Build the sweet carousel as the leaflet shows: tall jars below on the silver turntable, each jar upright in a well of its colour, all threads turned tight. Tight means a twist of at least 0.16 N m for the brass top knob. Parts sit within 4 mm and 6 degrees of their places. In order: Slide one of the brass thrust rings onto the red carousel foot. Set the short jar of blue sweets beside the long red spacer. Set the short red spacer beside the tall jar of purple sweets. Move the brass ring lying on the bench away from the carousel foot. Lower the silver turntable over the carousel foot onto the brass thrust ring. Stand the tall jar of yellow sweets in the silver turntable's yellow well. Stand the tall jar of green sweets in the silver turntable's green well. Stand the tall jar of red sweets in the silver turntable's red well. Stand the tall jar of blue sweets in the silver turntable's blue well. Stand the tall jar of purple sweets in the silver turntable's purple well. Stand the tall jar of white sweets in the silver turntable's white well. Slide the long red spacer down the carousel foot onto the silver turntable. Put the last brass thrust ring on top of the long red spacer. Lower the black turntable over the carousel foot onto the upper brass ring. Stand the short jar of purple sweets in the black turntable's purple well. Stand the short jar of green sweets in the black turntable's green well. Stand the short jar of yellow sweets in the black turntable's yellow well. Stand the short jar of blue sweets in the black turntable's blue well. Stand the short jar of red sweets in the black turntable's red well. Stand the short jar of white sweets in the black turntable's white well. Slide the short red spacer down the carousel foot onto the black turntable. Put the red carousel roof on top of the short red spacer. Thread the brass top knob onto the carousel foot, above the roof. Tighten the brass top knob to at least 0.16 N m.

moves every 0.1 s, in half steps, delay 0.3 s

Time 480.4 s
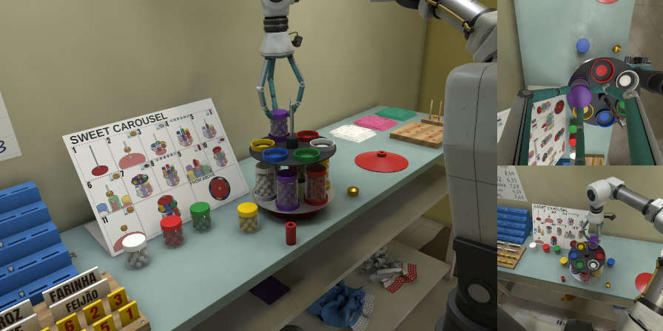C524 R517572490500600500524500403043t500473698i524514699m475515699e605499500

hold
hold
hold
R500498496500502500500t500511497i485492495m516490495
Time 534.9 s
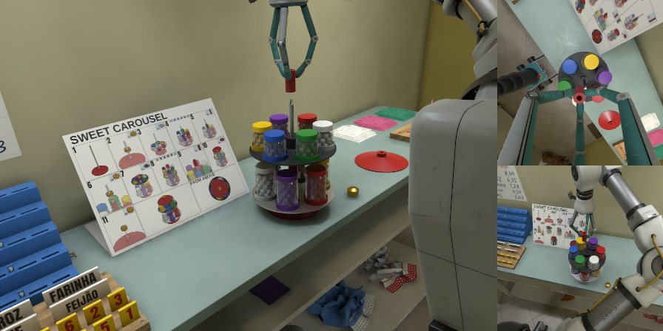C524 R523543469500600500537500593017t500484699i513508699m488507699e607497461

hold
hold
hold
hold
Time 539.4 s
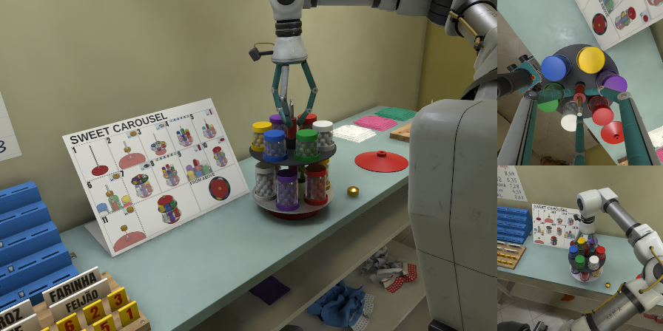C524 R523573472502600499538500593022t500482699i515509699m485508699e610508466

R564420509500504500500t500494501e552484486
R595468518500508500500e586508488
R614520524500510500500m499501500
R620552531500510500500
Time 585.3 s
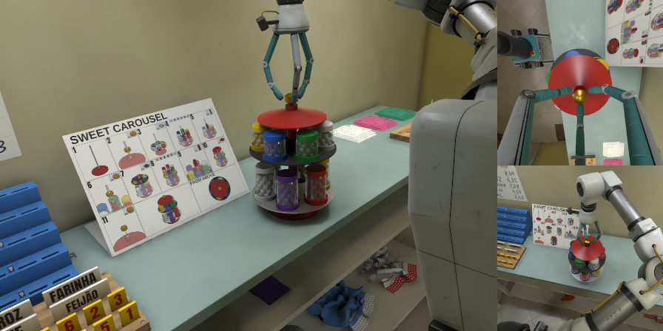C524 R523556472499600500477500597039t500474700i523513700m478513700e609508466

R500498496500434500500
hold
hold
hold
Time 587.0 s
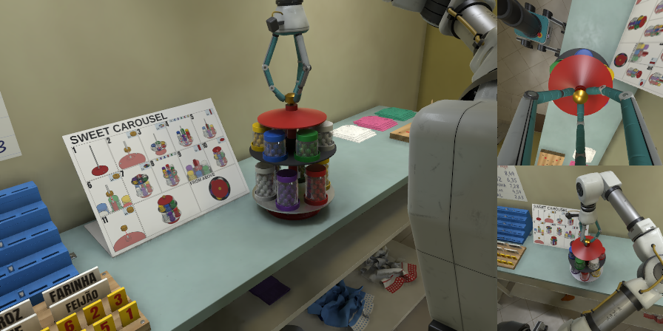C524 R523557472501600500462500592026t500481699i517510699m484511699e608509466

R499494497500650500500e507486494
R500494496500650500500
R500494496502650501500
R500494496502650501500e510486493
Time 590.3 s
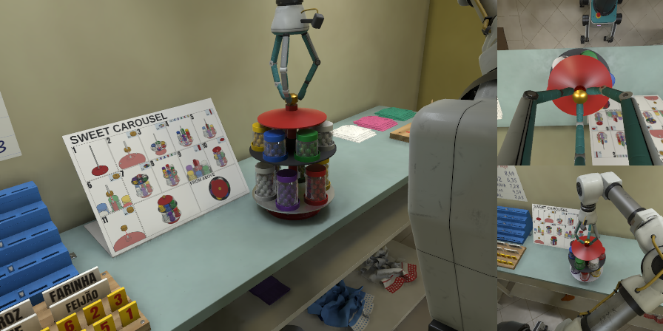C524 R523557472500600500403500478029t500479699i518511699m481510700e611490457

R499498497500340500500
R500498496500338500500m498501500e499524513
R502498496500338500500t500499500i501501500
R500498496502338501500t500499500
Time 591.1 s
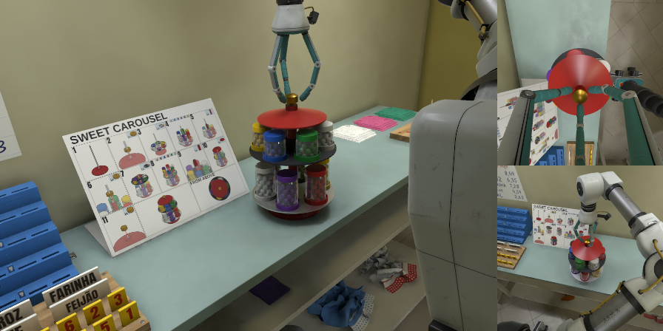C524 R523557472500600500532500405038t500475699i522513699m478513700e611498461

R501496498501338498500
R501498498500338500500e500522509
R502498496500338500500
R500498496500338500500
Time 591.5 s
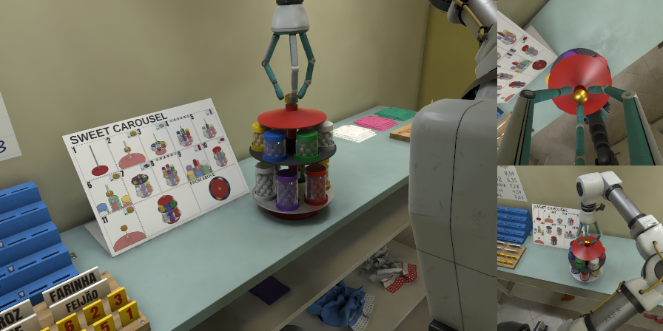C524 R523557472500600500593500463038t500474699i522513699m478513700e610501463

R500498496500338500500e499516506
R499498497500338500500
R500496496500338500500
R500496496500338500500
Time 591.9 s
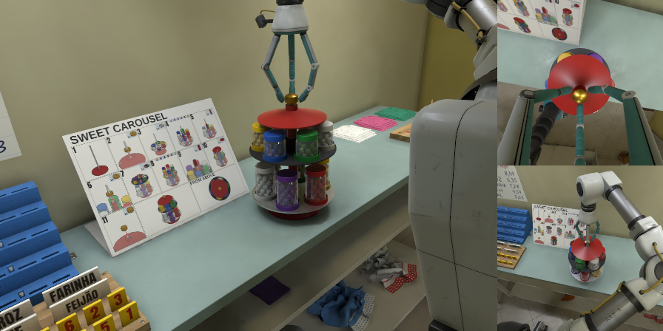C524 R523557472500600500588500548038t500474699i522513699m478513700e609504464

R499496497500340500500e501520507
R499498497500340500500
R502498496500338500500
R502498496500338500500e498516505
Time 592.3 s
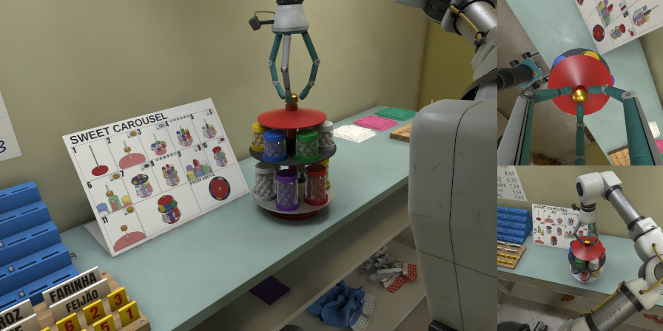C524 R523557472500600500520500598038t500474699i522513699m478513700e609507465

R499498497500346500500
R499496497500386500500
hold
R500498496
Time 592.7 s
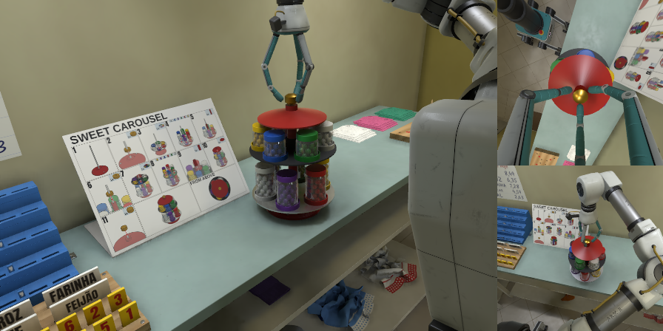C524 R523557472500600500438500579038t500474699i522513699m478513700e608509466

hold
hold
hold
Rt500502500i498498500m503498500
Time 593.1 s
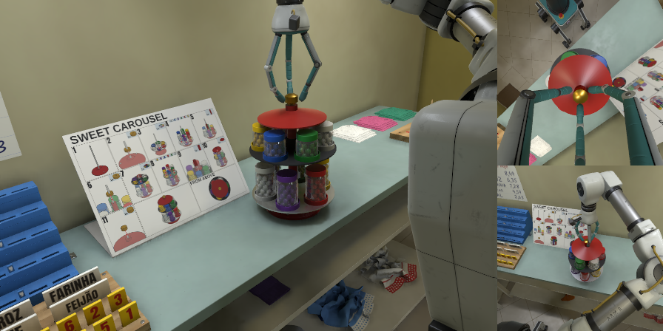C524 R523557472500600500413500550038t500474699i522513699m478513700e608510467

R499498497502502501500t500505500i496497500m505497500
hold
R500496496503510499500t500504500i496498500m505497500
R500496496500548500500t500499500i495498500m501500500
R500498496500590500500t500502500i496498499m504498499e503492497
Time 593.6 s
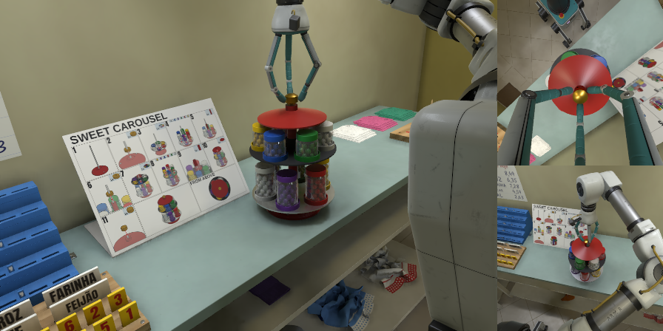C524 R523557472500600500413500550031t500478699i520511699m481511700e608510467

R499498497500624500500t500509497i489494496m512492495
R502498496500640500500t500515495i482491493m519488492
R502498496500646500500t500512496i485493494m515489494e509488495
R502496496502650501500t500510497i484493494
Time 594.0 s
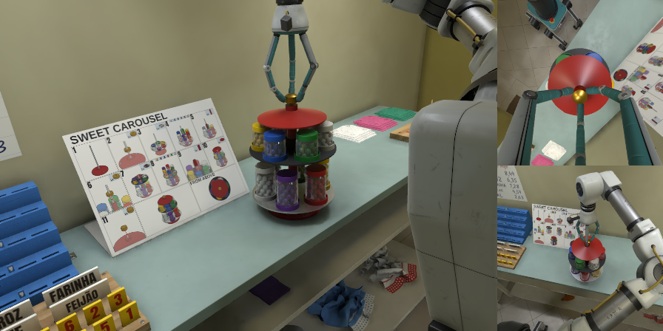C524 R523557472500600500430500572029t500478700i518509700m482512700e608510467

R501496498502650501500
R502496496502650501500t500511497i483493494m515488494
R502496496499650502500e507486494
R502496496499650502500t500510498i484494495m514489495
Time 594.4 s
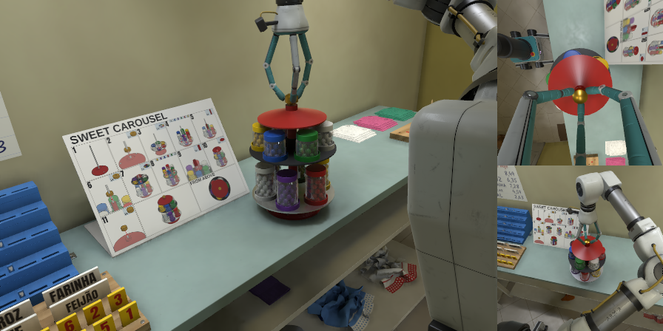C524 R523557472500600500501500600026t500480699i518509699m484512699e608508466

R502496496500650500500
R500496496502650501500t500512497i482493494m516488494
R500496496502650501500t500512496i483494494m515489494e508484492
R500496496502650501500t500511497i484495495m514490495
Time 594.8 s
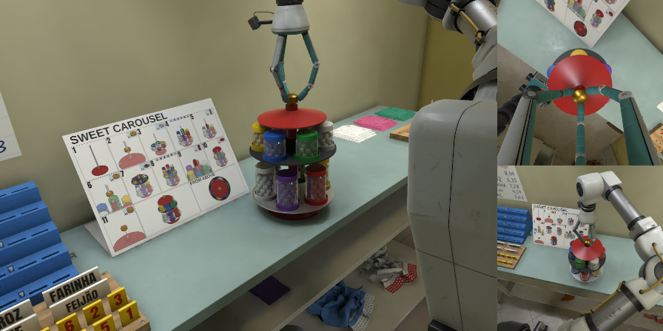C524 R523557472500600500573500569026t500480699i518508699m484511699e609505465

R500496496500650500500
R500496496500650500500t500510497
R500496496500650500500e503484493
R500496496500650500500
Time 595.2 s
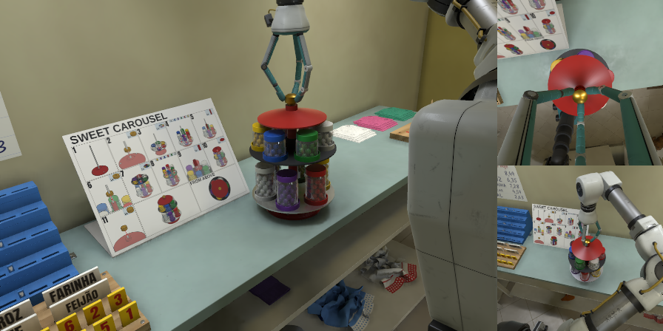C524 R523557472500600501600500495026t500480699i517509699m484511700e610503464

R500496496502650501500
R499496497502650501500t500511497i482495494m514487494e507480490
R499496497500652500500t500513496i478496493m514484493
R500496496500646500500t500515495i476499492m514478492
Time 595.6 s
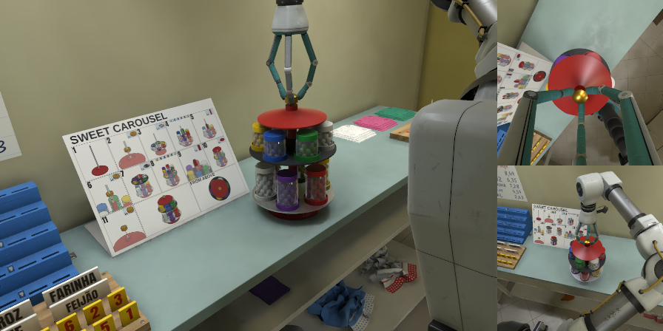C524 R523557472500600500565500424026t500480699i518508699m485513700e610500463

R498498495500462500500i475502493m512474492
R498496495t500515495i475506493m510471492
R495496496i476510494m509469491
hold
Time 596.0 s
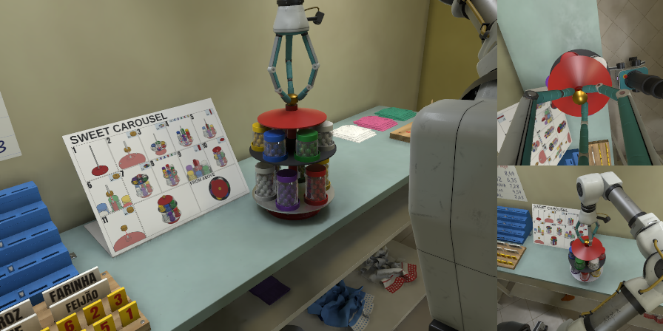C524 R524557472501600500493500400025t500481698i517500698m490519699e611497461

Ri480505495m515472491
R489496495502496501500i488494496
R491496496502510501500i497488497
R491496496502522501500i497487497m518475490
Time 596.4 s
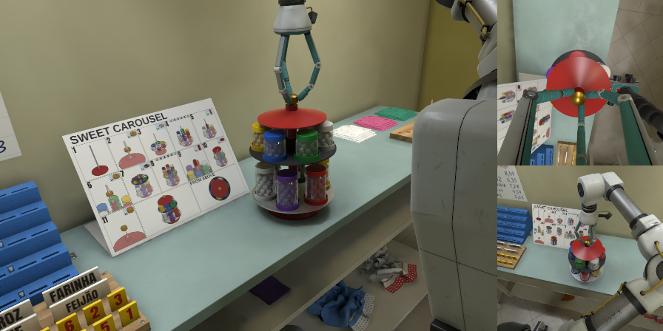C524 R525557472500600500534500406026t500480698i506515697m482513700e611499462

R491498496502528501500
R490498498502532501500
R492498499501532503500i495488497
R491498500501528503500
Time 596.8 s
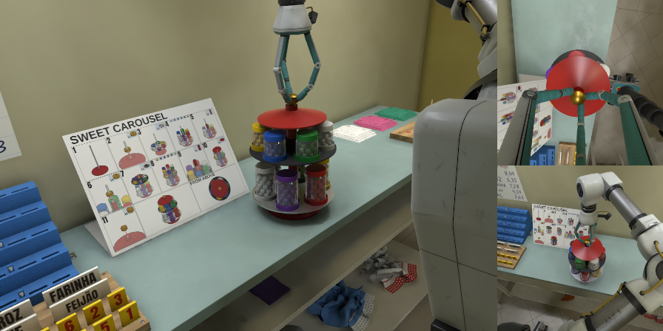C524 R524557472501600500529500404025t500479699i508513697m483512699e610499462

R493498501
hold
hold
Ri493489497m512475492
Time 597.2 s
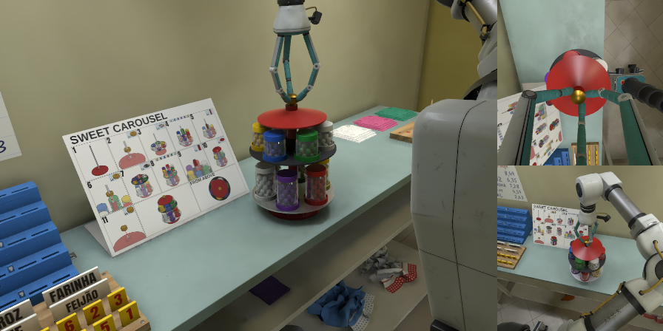C524 R524557472500600501513500401025t500478699i511511698m486513699e610498462

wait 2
R495498502500510500500e503496497
R495498502500520500500t500519494i493488497m512476492
R495498502502528501500
R497498503502532501500
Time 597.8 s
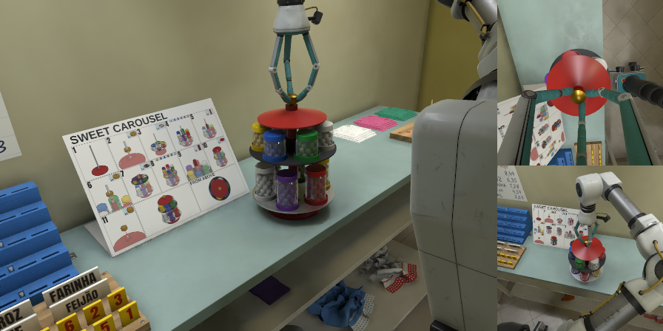C524 R524557472500600500510500401025t500478699i512510698m486513699e610498462

R497498501502534501500
R497498503501532503500
R497498503501524503500i491490496m508475493
hold
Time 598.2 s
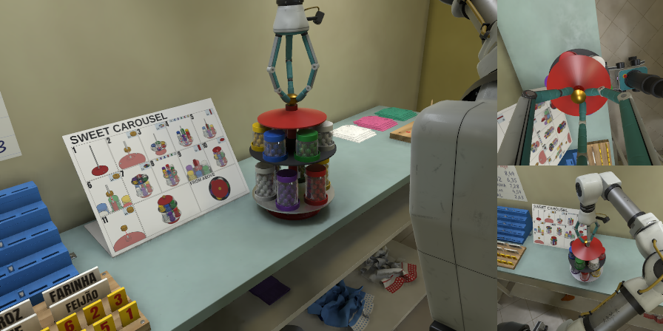C524 R524557472501600500498500400025t500478699i514509699m488514699e610497461

hold
R499498502500502500500
Ri488492495m505474493
hold
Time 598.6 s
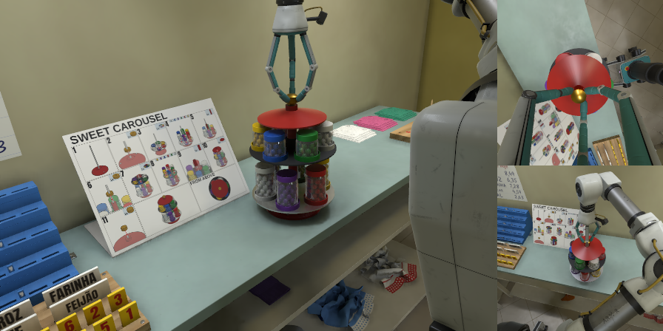C524 R523557472500600500484500401025t500478699i516507699m491515698e610497461

R501498503502502501500
R501498503502508501500
R501498503502514501500
R501498503500520500500i487492496m504475494
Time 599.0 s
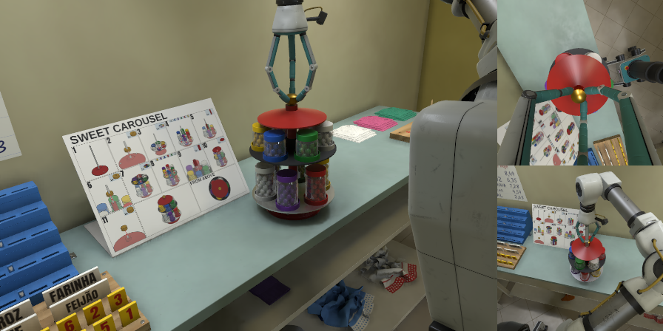C524 R523557472500600500483500401025t500478699i516507698m491514698e610497461

R501498503500522500500
R501498503500518500500
hold
R501498503502506501500
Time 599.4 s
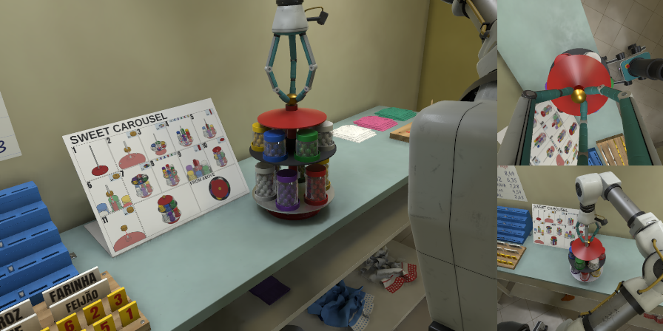C524 R523557472500600500478500402025t500478699i516506698m491515698e611496461

Rt501519494i486493496
hold
hold
R501498498500500500500
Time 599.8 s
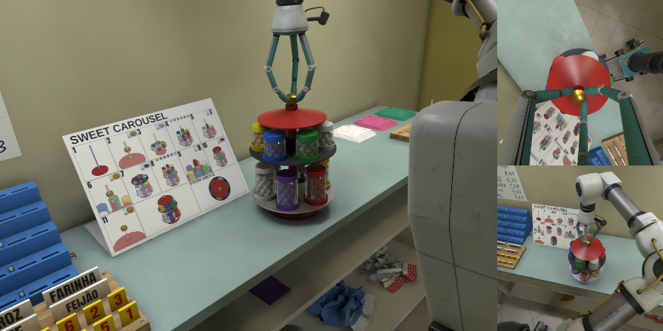C524 R523557472500600500471500404025t500478699i517506698m491515698e611496461

Rt501519494i485493495
hold
hold
R499498497
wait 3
R500498500t501514496i489496497m504484496
R501498503502504501500t500504499i497499499m501495499
R500498504t500499500i501500500m499500500
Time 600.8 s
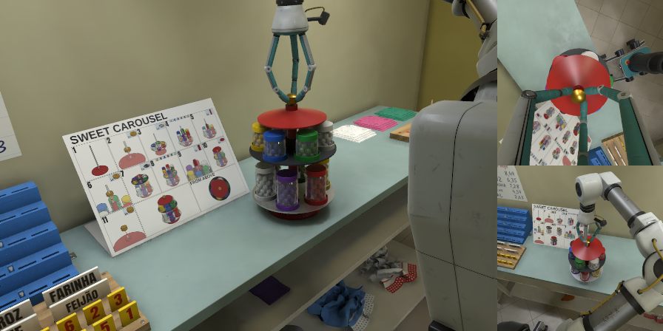C524 R523557471500600500472500404025t500478699i516506698m491515698e611496461

R499492502t500498500i501500500m498500500
R499470502t500497500i501500500m497499500
R500440500500500500500t500497500i501500500m497499500
R499410497t500494500i506504500m491500500
R501392494t500488500i511508500m484503500
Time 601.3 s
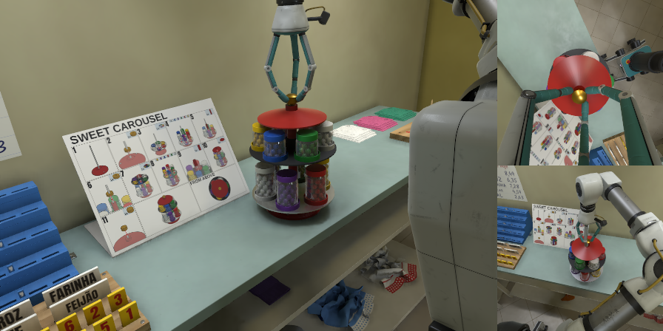C524 R523557472500600501470501404030t500476699i518508699m490518699e611496461

R499396493t500489501i512509501m483503501
R501412494t500494501m488501501
R500440496i503503500
Rt500501500m498499500
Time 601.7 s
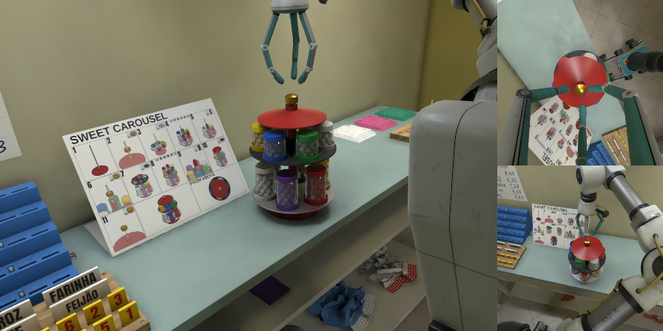C524 R523544472500600501470501404048t500466699i526513699m477519699e609493459

Ri500501500
hold
hold
hold
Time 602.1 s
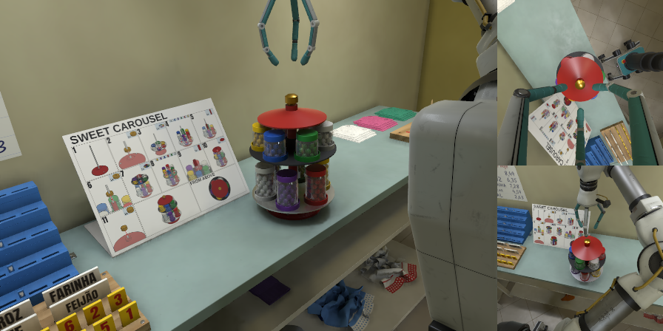C524 R523535472500600501471501404059t500463700i531517699m469519700e607489457

hold
hold
hold
hold
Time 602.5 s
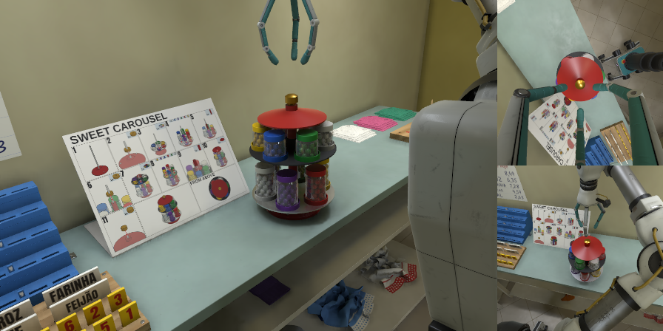C524 R523534472500600501471501404059t500464700i531518700m469519700e607489457

hold
hold
hold
hold
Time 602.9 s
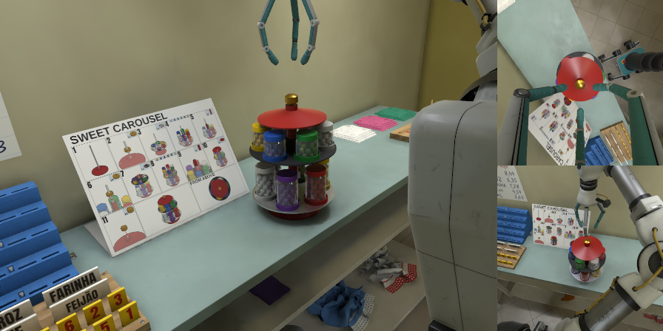C524 R523534472500600501471501404059t500464700i531518700m469519700e607489457

done
